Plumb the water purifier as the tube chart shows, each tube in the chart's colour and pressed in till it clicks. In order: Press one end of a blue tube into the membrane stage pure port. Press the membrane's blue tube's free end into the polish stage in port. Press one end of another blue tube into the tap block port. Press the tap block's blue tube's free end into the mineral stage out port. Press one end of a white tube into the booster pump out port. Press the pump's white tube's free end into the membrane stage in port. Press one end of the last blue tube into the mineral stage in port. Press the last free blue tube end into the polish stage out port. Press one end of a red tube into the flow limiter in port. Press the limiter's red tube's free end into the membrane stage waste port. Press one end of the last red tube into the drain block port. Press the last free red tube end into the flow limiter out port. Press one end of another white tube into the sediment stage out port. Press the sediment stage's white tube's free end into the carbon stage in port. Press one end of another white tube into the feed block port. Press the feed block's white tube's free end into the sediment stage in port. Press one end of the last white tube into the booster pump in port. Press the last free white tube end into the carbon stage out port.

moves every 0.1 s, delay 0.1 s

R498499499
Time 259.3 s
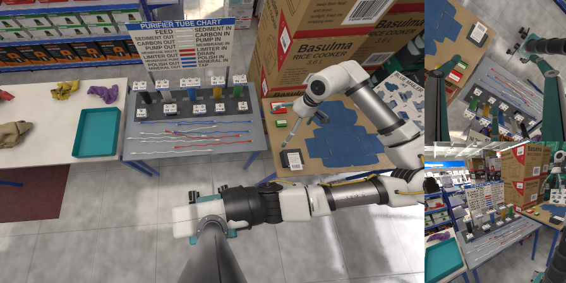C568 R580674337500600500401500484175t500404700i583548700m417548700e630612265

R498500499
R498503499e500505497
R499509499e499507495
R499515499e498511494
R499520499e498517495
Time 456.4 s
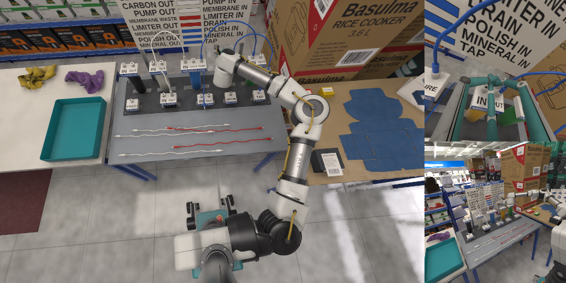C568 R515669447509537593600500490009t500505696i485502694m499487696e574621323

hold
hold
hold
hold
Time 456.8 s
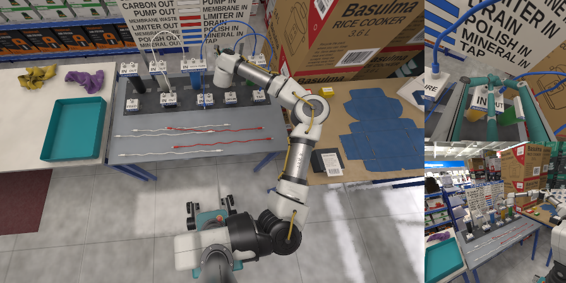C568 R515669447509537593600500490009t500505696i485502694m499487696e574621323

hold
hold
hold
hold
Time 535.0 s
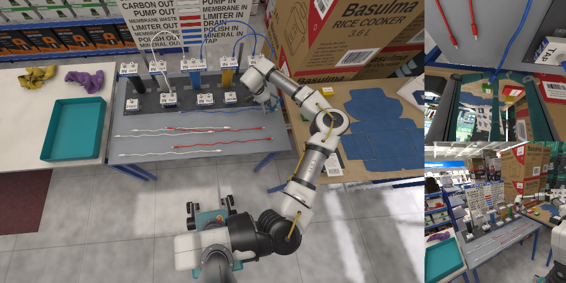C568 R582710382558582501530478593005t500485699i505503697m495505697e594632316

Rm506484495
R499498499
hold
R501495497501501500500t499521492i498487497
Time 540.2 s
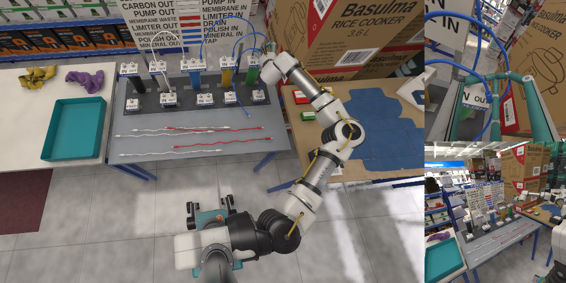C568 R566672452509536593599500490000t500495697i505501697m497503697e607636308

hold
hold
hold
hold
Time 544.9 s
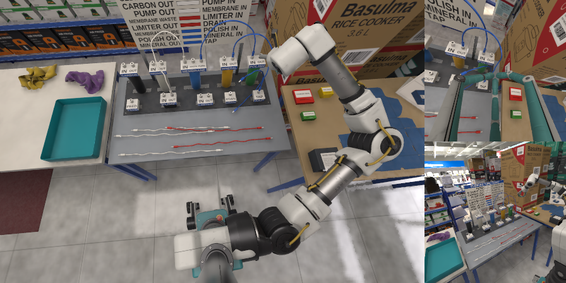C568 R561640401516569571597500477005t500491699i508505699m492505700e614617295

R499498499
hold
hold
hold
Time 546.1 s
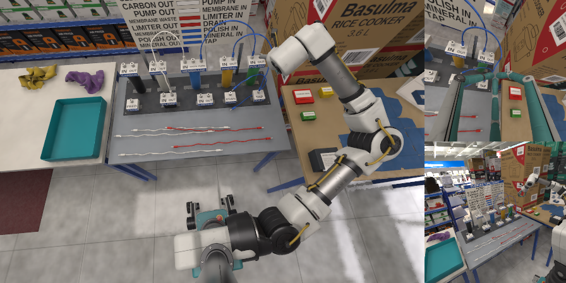C568 R561640401517569570597500477005t500491699i508505699m492505700e614617295

hold
hold
hold
hold
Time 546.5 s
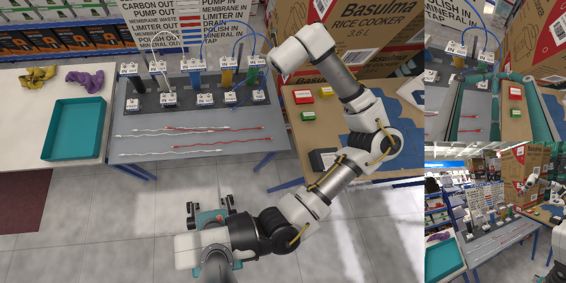C568 R561640401517569570597500477005t500491699i508505699m492505700e614617295

hold
hold
hold
hold
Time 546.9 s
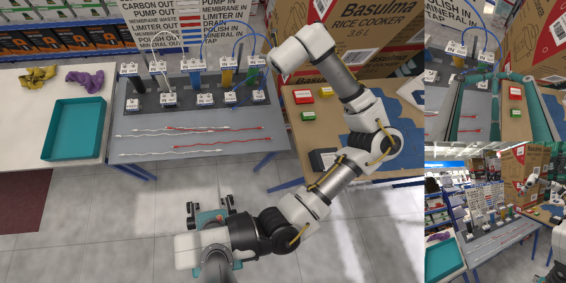C568 R561640401517569570597500477005t500491699i508505699m492505700e614617295

hold
hold
hold
hold
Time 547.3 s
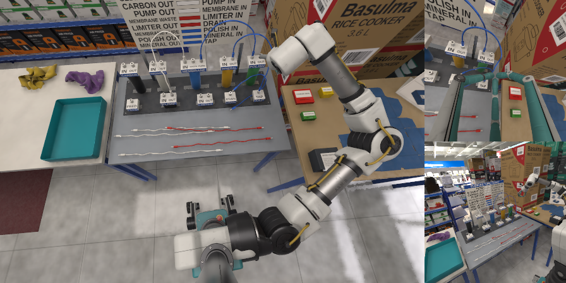C568 R561640401517569570597500477005t500491699i508505699m492505700e614617295

hold
hold
hold
hold
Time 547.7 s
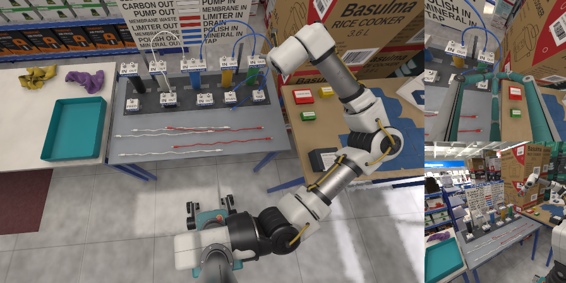C568 R561640401517569570597500477005t500491699i508505699m492505700e614617295

hold
hold
hold
hold
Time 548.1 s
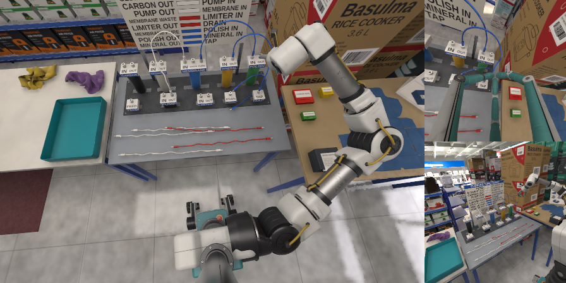C568 R561640401517569570597500477005t500491699i508505699m492505700e614617295

hold
hold
hold
hold
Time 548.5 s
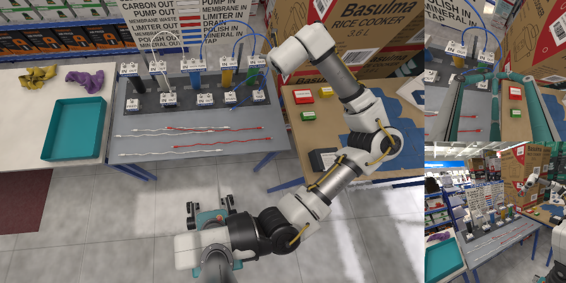C568 R561640401517569570597500477005t500491699i508505699m492505700e614617295

hold
hold
hold
hold
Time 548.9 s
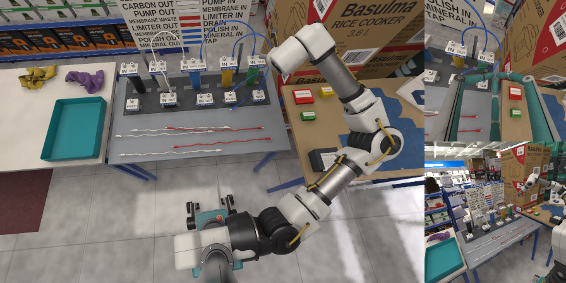C568 R561640401517569570597500477005t500491699i508505699m492505700e614617295

hold
hold
hold
hold
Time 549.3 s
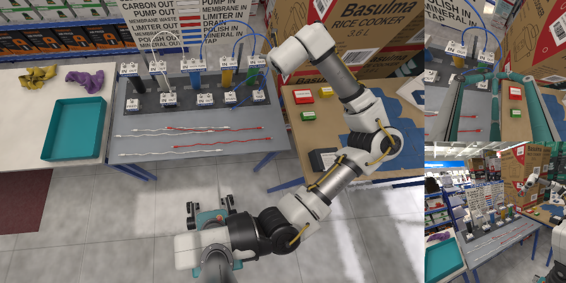C568 R561640401517569570597500477005t500491699i508505699m492505700e614617295

hold
hold
hold
hold
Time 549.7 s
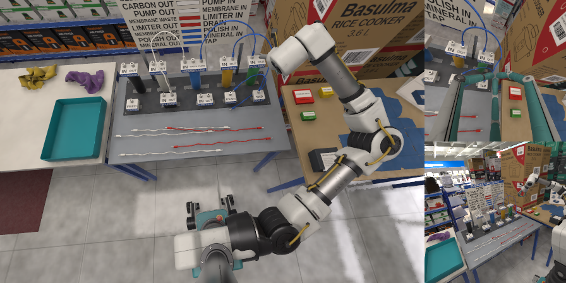C568 R561640401517569570597500477005t500491699i508505699m492505700e614617295

hold
hold
hold
hold
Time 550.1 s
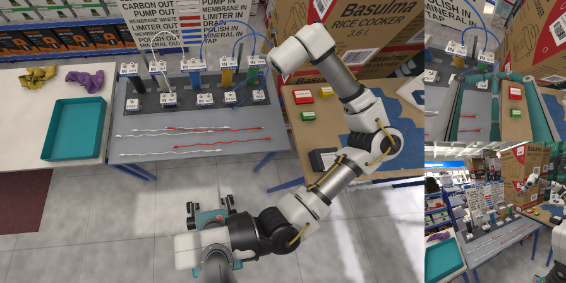C568 R561640401517569570597500477005t500491699i508505699m492505700e614617295

hold
hold
hold
hold
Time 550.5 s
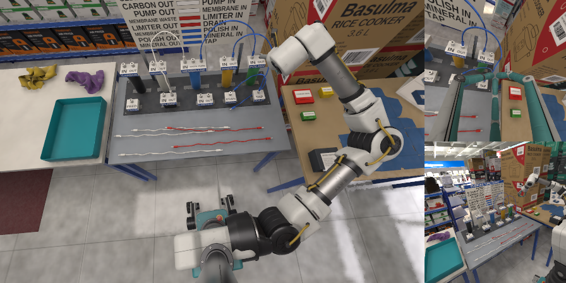C568 R561640401517569570597500477005t500491699i508505699m492505700e614617295

hold
hold
hold
hold
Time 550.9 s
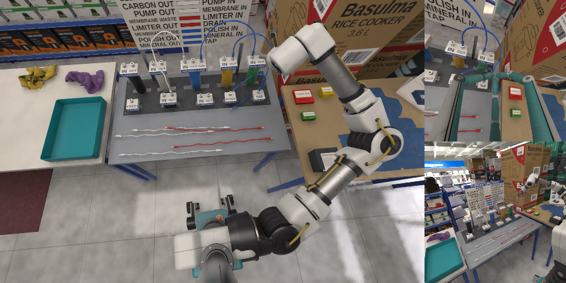C568 R561640401517569570597500477005t500491699i508505699m492505700e614617295

hold
hold
hold
hold
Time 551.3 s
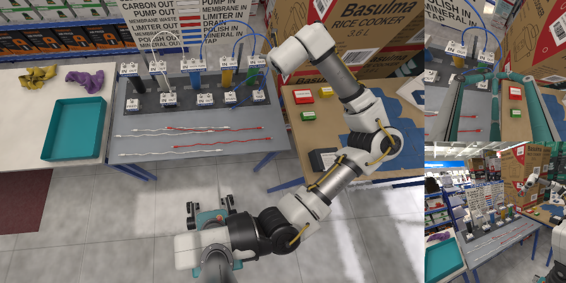C568 R561640401517569570597500477005t500491699i508505699m492505700e614617295

hold
hold
hold
hold
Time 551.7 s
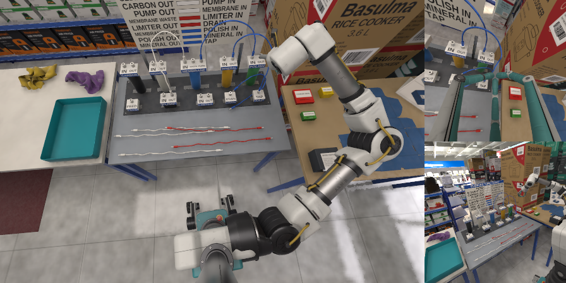C568 R561640401517569570597500477005t500491699i508505699m492505700e614617295

hold
hold
hold
hold
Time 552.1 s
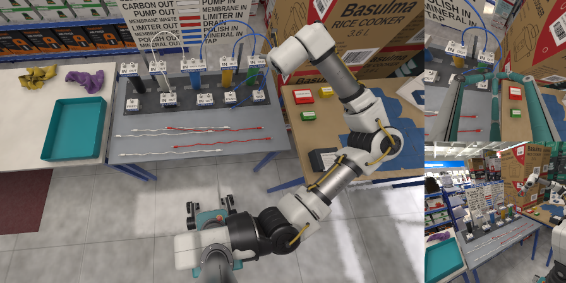C568 R561640401517569570597500477005t500491699i508505699m492505700e614617295

hold
hold
hold
hold
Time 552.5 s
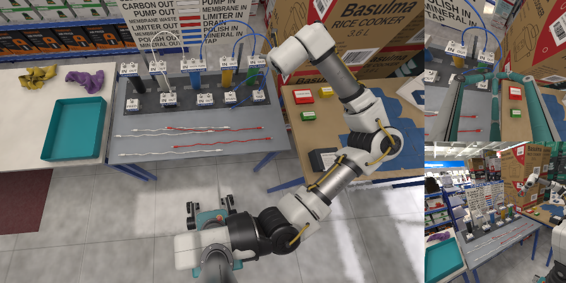C568 R561640401517569570597500477005t500491699i508505699m492505700e614617295

hold
hold
hold
hold
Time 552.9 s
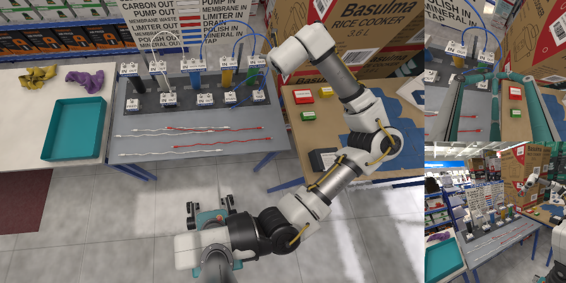C568 R561640401517569570597500477005t500491699i508505699m492505700e614617295

hold
hold
hold
hold
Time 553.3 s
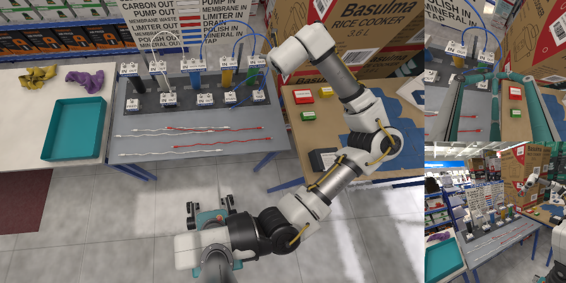C568 R561640401517569570597500477005t500491699i508505699m492505700e614617295

hold
hold
hold
hold
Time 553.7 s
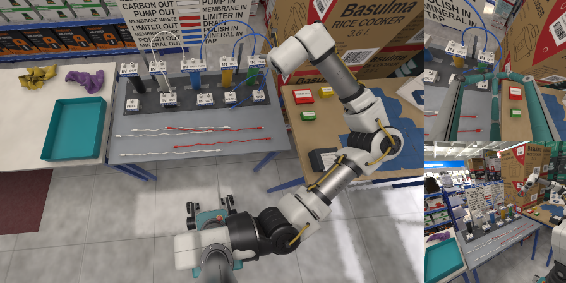C568 R561640401517569570597500477005t500491699i508505699m492505700e614617295

hold
hold
hold
R495511501500503504500t500495500i505503500m495503500
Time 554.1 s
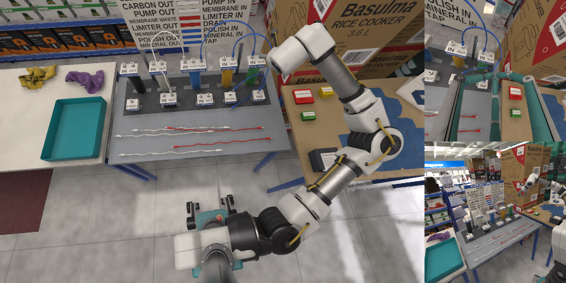C568 R561640401517569570597500477005t500491699i508505699m492505700e614617295

R490525505501506508500t500489500i510506500m491506500
R485541509502509513500t500489500i510506500m490506500
R482551511503512515500
R480557511503513517500i502501500
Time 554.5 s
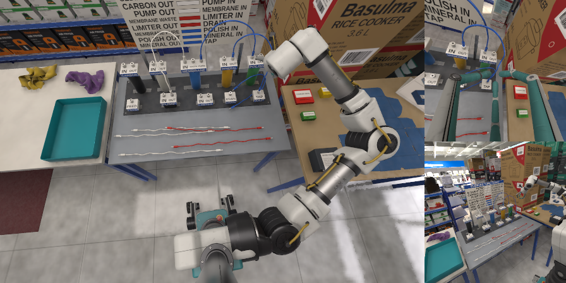C568 R559647402516570570596507471025t500481699i516510699m484510700e613619297

R479559511503514518500e497521511
R478560512503513519500
R479559512503514519500
R479560512502514519500
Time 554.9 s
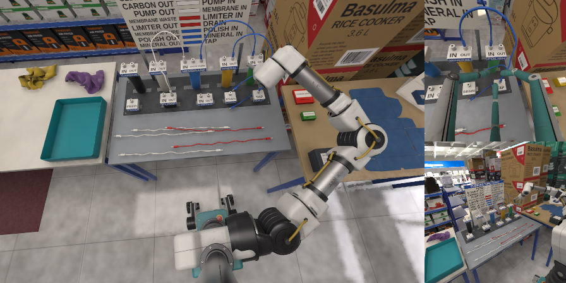C568 R552667407513570570587527458030t500479699i518511700m481511700e612626301

R479560512502514518500
R481559514502513517500
R483556516502511515500e489524514
R488550521501508512500e487521514
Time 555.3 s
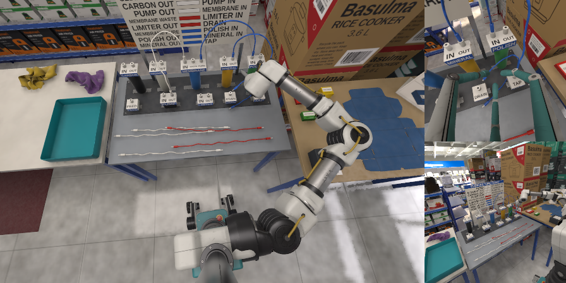C568 R545687411509571570571544446030t500479699i519511700m481511700e609634306

R493544525501505508500e487519513
R497537528e486518513
R500533528e486516512
R501527525
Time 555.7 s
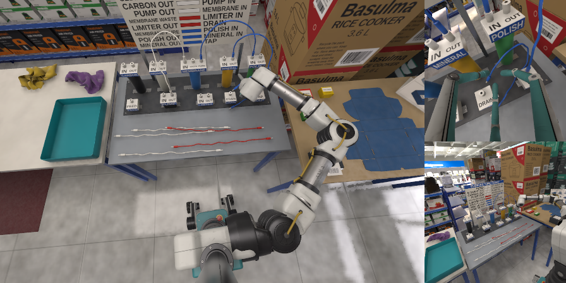C568 R542703419507571570561552441030t500479699i518511700m481511700e605640310

R501520519
R500511512
hold
R499500501
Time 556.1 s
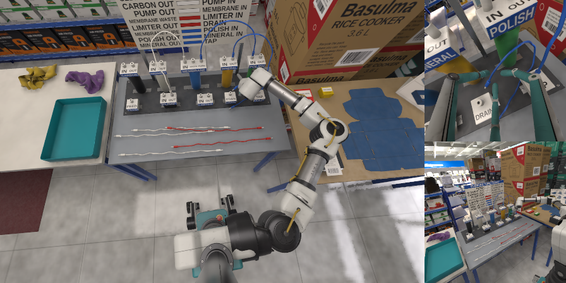C568 R543711427507571570561553441030t500479699i519511700m481511700e601644313

hold
hold
R500503504
R500509509
R501513513
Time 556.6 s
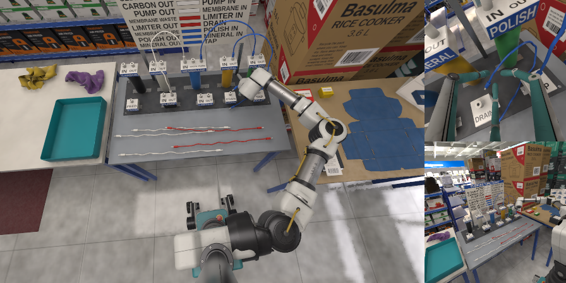C568 R543712428507571570561553441030t500479699i519511700m481511700e600644314

R500515514
R501512513
R500510510
R500506506
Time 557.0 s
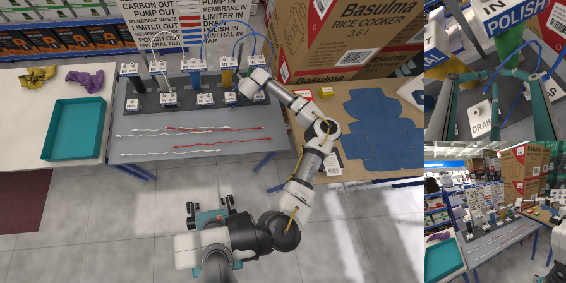C568 R543717432507571570561553441030t500479699i519511700m481511700e597647316

hold
hold
hold
Rt500503500i498499500m503498500
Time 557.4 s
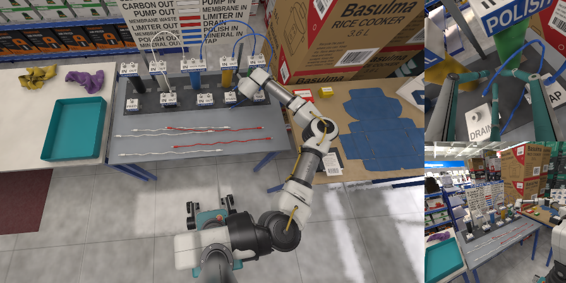C568 R544719434507571570561553441030t500479699i519511700m481511700e596648317

R499497498t500505500i496497500m505497500
Rt500505500i496497500
Rt500505500i496497500m505497500
Rt500505500i496498500m505497500
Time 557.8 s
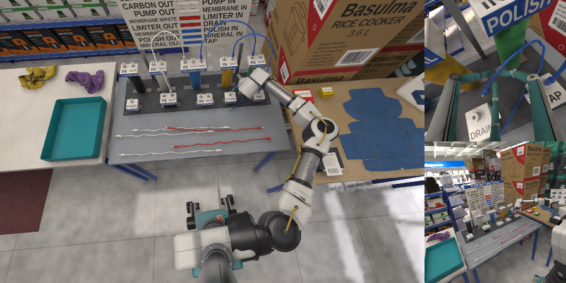C568 R544718434507571570561553441021t500483699i515508699m485509700e596648316

Rt500505500i496498500m505497500
Rt500505500i496498500m505497500
Rt500505500i496498500m505497500
Rt500505500i496498500m505497500
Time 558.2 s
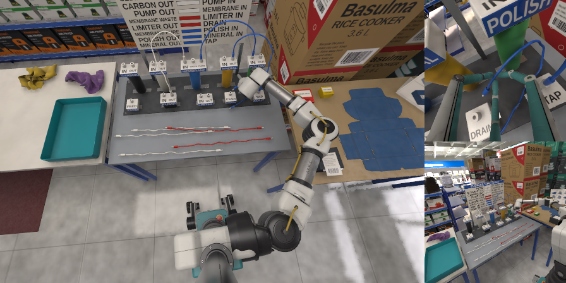C568 R544718434507571570561553441009t500489700i511506700m491505700e596648316

Rt500506500i495497500m506496499
Rt500507499i495496499m507495498
Rt500503499i494496499m504497498
Ri493495499
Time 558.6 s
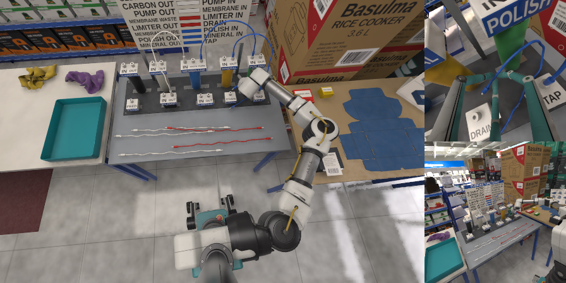C568 R544718434507571570561553441007t500491701i509506701m491505701e596648316

Rt500509497i491494496m511494495
Rt500515494i485491492m518489492
Rt500520492i479487489m524486489
Ri480487490
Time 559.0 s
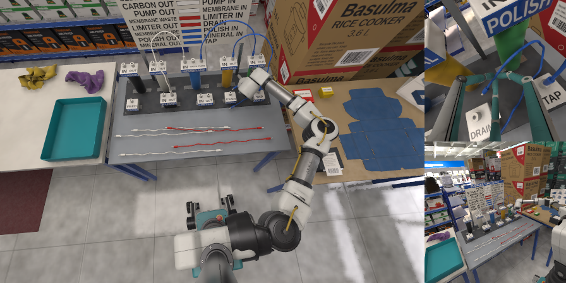C568 R544718434507571570561553441004t500493700i507505700m492505701e596648316

hold
Rt500516494i482488491
hold
hold
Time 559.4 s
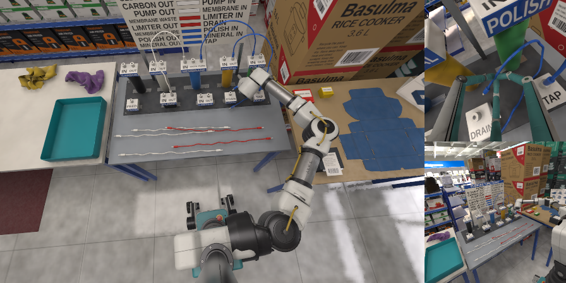C568 R544718434507571570561553441000t500495699i505504699m497505700e596648316

hold
hold
hold
R498489491t500519493i478486489m522484488
R498480482t500520492i477485488m523483487
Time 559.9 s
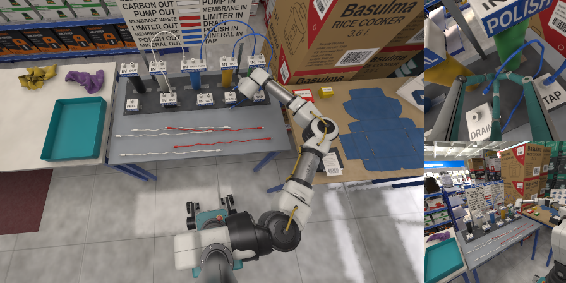C568 R544718434507571570561553441000t500495699i505504699m497505700e596648316

R497471475
R497468472
R497467471
R497466471499501501500
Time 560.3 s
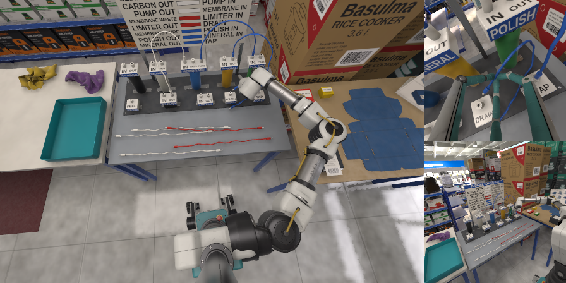C568 R543710427507570571561553441000t500495699i505505699m497505700e601645314

R499463470499502502500e516486487
R500462469498503504500e516484486
R503460467497505506500
R505459466496507508500
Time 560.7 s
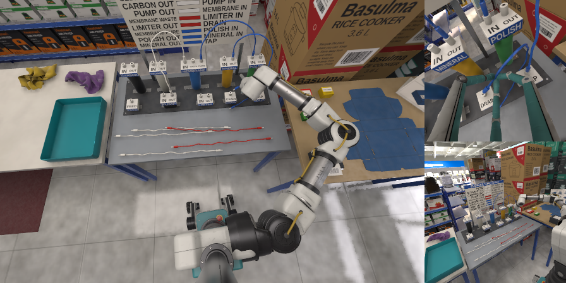C568 R543698417506571570558554439000t500495699i505505699m497505700e606640309

R507457465495509510500
R507457465495509510500
R507456465495509511500
R508457465494509510500
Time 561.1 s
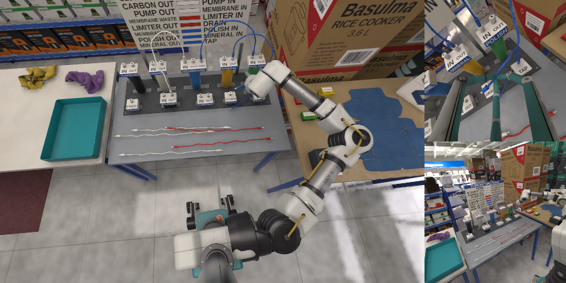C568 R545685406504575566546557432000t500495699i505504699m497505700e611635304

R508457466494509510500
R508457467494510510500
R507456469495509509500e509486487
R508454471495509508500
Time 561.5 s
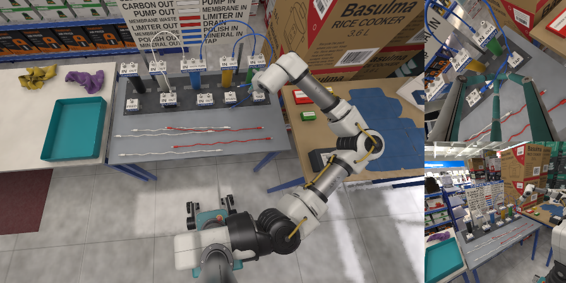C568 R548671394501580561531557424000t500495699i505504699m497505700e616632298

R508454473495508507500
R508454476495507506500
R508454478495506505500
R509453480495505505500
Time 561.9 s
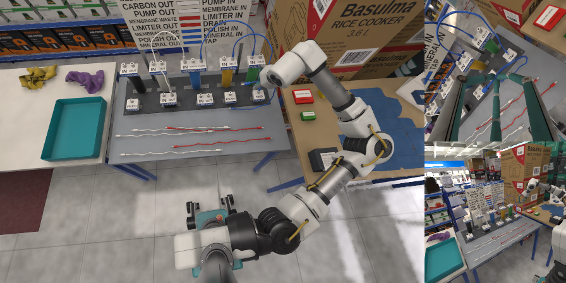C568 R550657386500583556519555419000t500495699i505504699m498505700e617627295

R509453482496505505500
R508453483496504504500
R508454484496504504500
R508454484496504503500
